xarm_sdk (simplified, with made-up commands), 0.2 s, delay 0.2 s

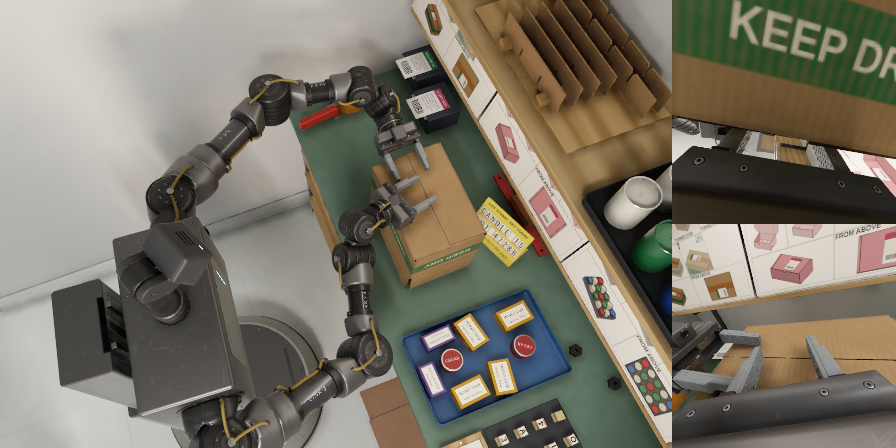R 652 204 250, 92 32 -22, 32 -95 0, 60. L 646 268 240, 10 -98 -18, 100 10 0, 72. Base. Camera 285 -373 1535, 9 39 -91, 96 -29 -3
right.set_servo_cartesian([651.7, 203.7, 249.5, 179.5, -77.2, 19.4])
right.set_gripper_position(463)
left.set_servo_cartesian([646.5, 268.1, 240.2, 179.5, 79.7, 95.0])
left.set_gripper_position(556)
base.move(0.0, 0.0, 0.0)

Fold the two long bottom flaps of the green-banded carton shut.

right.set_servo_cartesian([653.6, 205.8, 227.9, 178.9, -76.9, 19.7])
left.set_servo_cartesian([637.0, 295.3, 263.7, 166.5, 76.1, 82.7])
left.set_gripper_position(393)
